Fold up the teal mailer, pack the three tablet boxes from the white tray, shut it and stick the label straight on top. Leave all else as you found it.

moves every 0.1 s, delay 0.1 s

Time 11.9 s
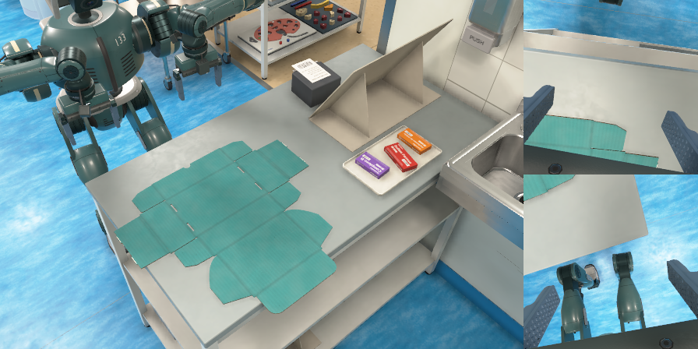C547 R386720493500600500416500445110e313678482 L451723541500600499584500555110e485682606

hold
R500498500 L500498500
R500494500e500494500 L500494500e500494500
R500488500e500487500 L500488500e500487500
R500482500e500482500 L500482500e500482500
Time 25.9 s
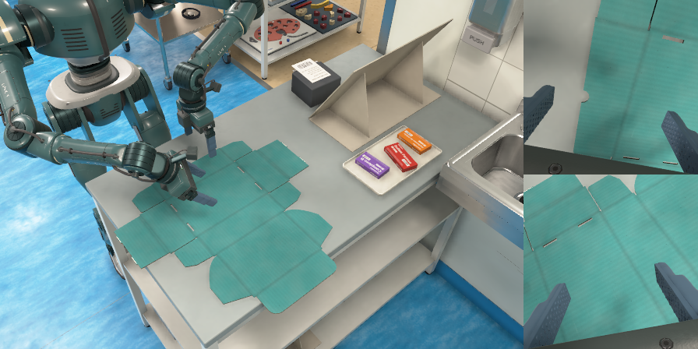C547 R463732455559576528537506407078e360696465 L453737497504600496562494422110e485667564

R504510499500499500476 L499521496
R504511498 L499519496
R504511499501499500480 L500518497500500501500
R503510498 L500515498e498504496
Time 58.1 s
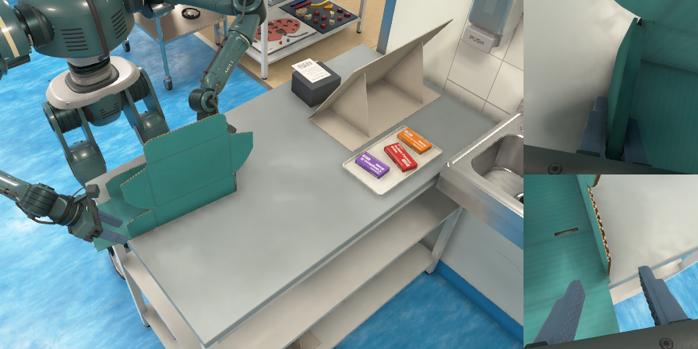C547 R410748434564575516541484410056e311711466 L470753486522591464415500447009e487672567

R511506512496494502500 L500502499499500498495
R519511524491489504503 L500501499499500497495
R509508530490492504500 L500501499499500498495
R493502532491498503500
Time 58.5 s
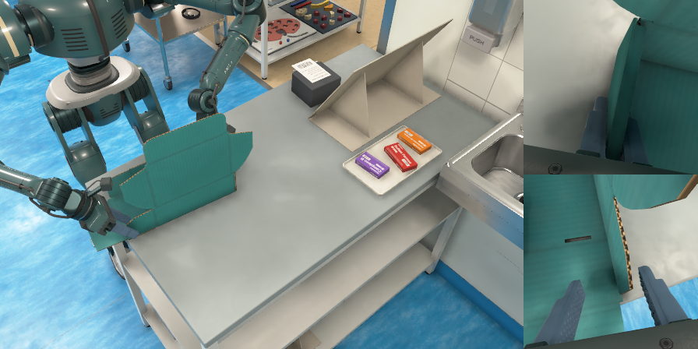C547 R415751441560578516550478416059e314712466 L470753486523591464415501447009e487672567

R492501535491502509500
R501501536490504515500
R515501532490505519500
R524501526491506521500
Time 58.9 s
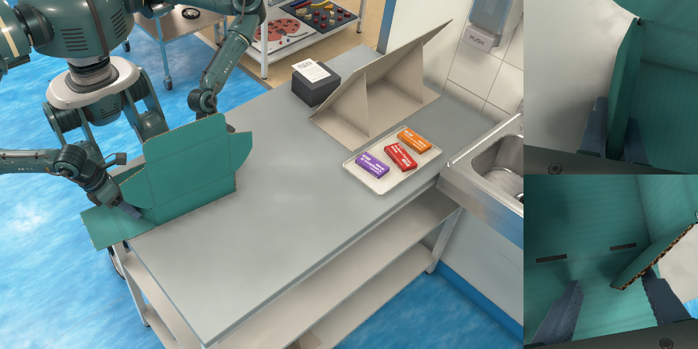C547 R415751457543590499551475418059e316712466 L469753486523591464415501448009e487672567

R531500521492505518500
R530499516493504512500
R506500506498501503500
R478500494504498495500
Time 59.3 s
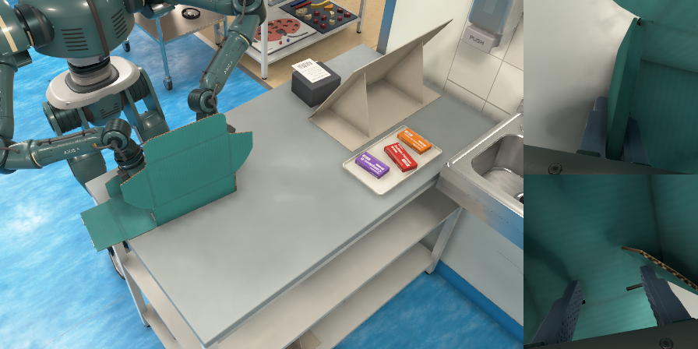C547 R424751464526596489551477417059e335712465 L470753486523591464415501447009e487672567

R458501485506495491500 L500501499499500498500
R451500484505493489500
R448500487506494490500e428484504
R448500491507497492500
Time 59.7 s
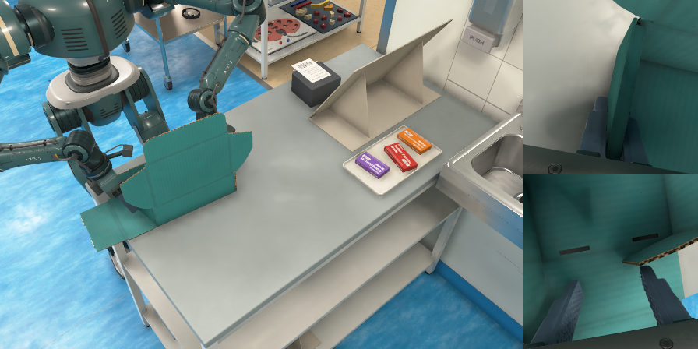C547 R404751458541591499554476419059e306709466 L470753486523590464415501447009e487672567

R454500503507505494500
R464500517506514495500
R485501526505523496500
R506501525503528497507
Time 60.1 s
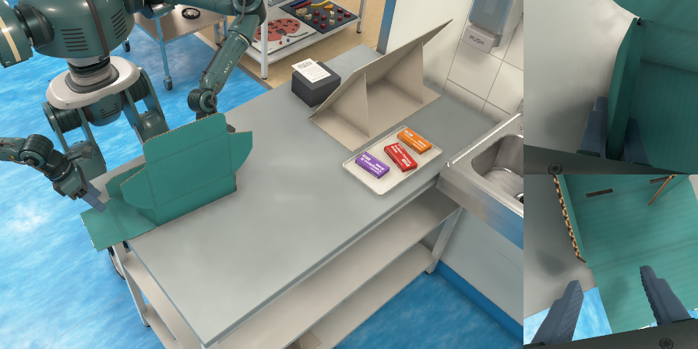C547 R389751463548588498535479409059e287702471 L470752486523590464415501447009e487672567

R520501511501526498500
R525500493500519500508
R526500480499509502500
R525500474498499503506
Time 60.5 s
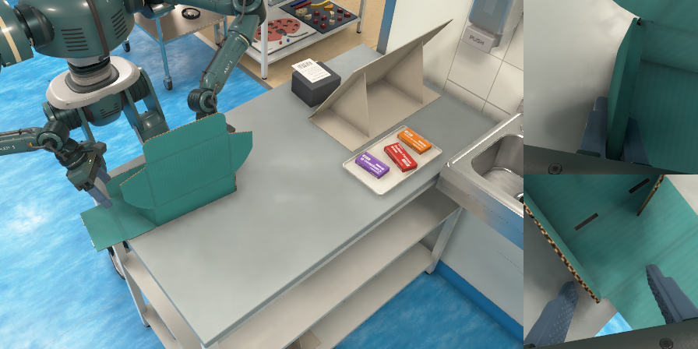C547 R399751462546587485508479402070e298711471 L470753486523590464415501447009e487672567

R527501478498493507500
R530501487498489511497 L500502500
R534500500498483515500
R535500512499481517507
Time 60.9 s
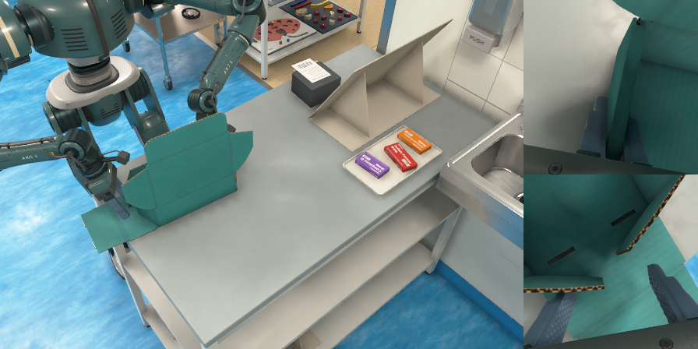C547 R411751457534594490528480406074e318712465 L470753486524590464416501446009e487672567

R534500519500483516500
R532499521500486515521
R527499519501491511500
R521500515502496506518
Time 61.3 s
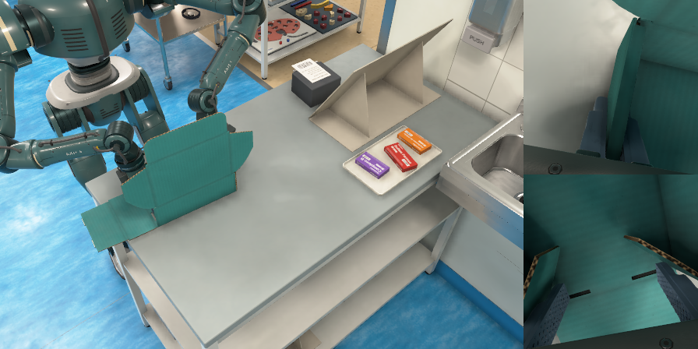C547 R425751465514599496551489415094e342709465 L470753486523590464415501447009e487672567

R514501509503499504500
R509500505503500503506
R506500503502500502500
R502500501502500502500
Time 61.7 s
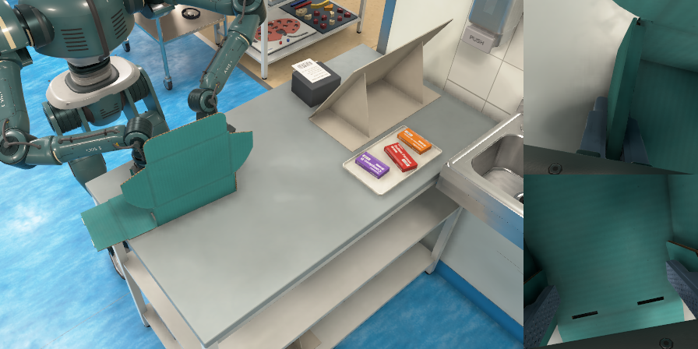C547 R429751467509600499552495415108e349709466 L470753486523590464415501447009e487672567

hold
R500500500500500500490
R499501499498500499490
R496501498497500498490
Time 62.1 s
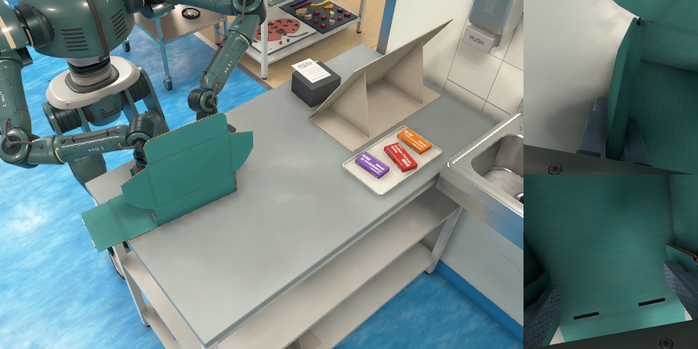C547 R429751468508600499553495415098e350708467 L470753486523590464415501447009e487672567

R489501494496501496490
R482500489496501494490
R472498482501500493490
R463496476506500493490
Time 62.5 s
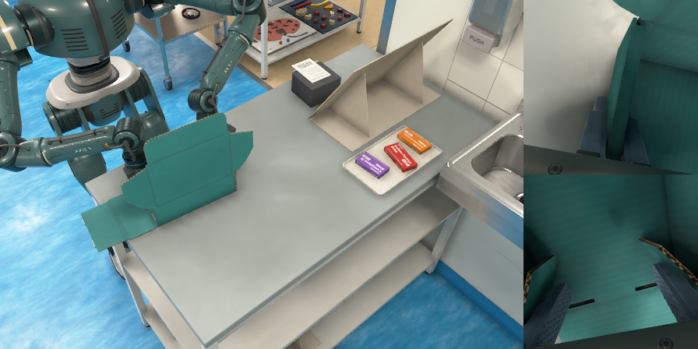C547 R421751463516599496551488415078e338710464 L470753486523590464415501447009e487672567

R456495472509500493484
R453495471510499493482
R454496471511498493500
R454497471511498493493
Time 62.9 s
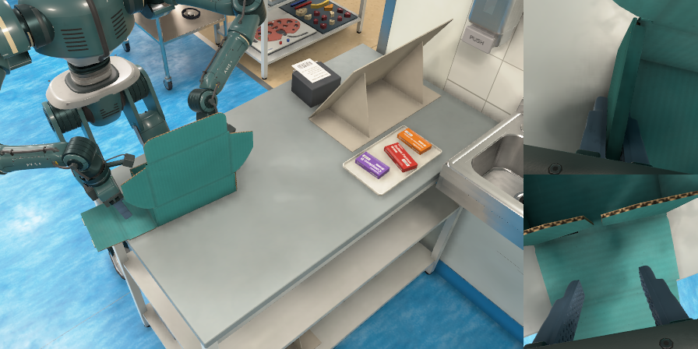C547 R404749452526596508551494414057e319708463 L470753486523590464415501447009e487672567

R457498473509498493500
R460499475507499494500
R467505479505500496500
R476510484502500498500
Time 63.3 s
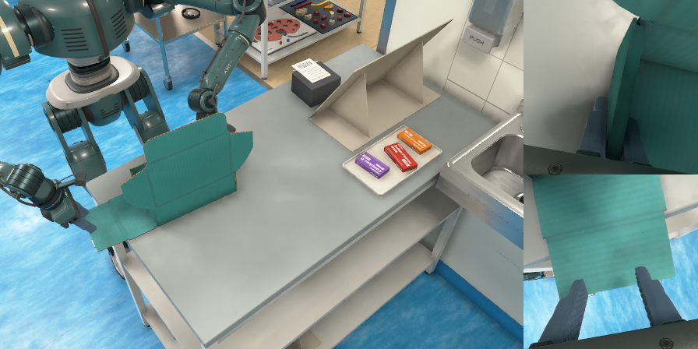C547 R384749440536591521552499415050e299703466 L470753486523590464415501447009e487672567

R486509491
R496503497500500500500
hold
hold
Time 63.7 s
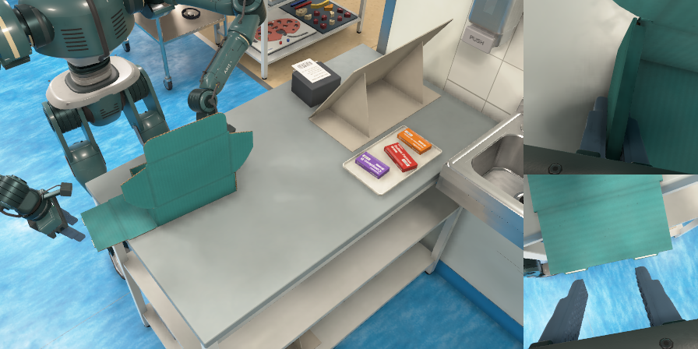C547 R381751438536591522552499415050e297703466 L470753486523590464415501447009e487672567

R501506500 L500501500498500501500
R501510500500499500500 L501501500496500504500e503498506
R501509500e501500500 L501501500495500505500
R503505501 L501501500495500505500
